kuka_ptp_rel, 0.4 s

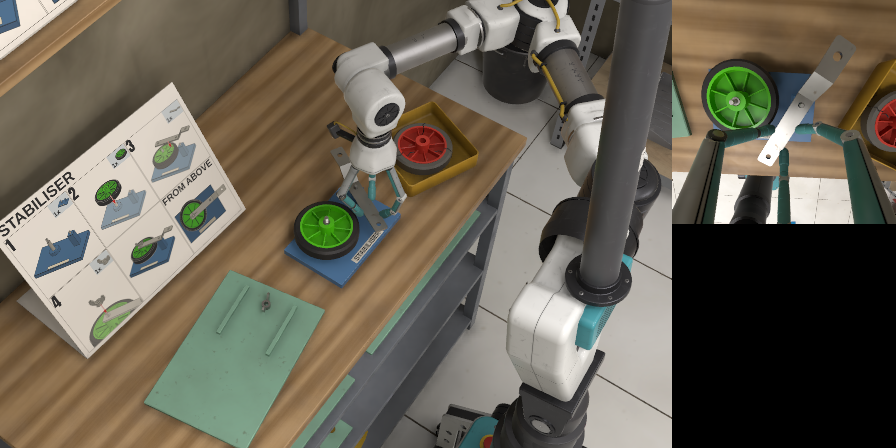R joints 102 49 -91 113 -86 91 3, 465 -140 875, 0 0 -100, -49 -87 0, 34, tips 0 -21 200, 21 13 199, -22 13 199. Torso joints 251. Camera -55 761 2287, 32 -48 -82, -83 -55 0

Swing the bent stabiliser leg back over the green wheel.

PTP_REL {A1 -0.69, A2 -0.58, A3 0.56, A4 -2.81, A5 2.21, A6 -0.44, A7 8.12}
GRIP(19.8)
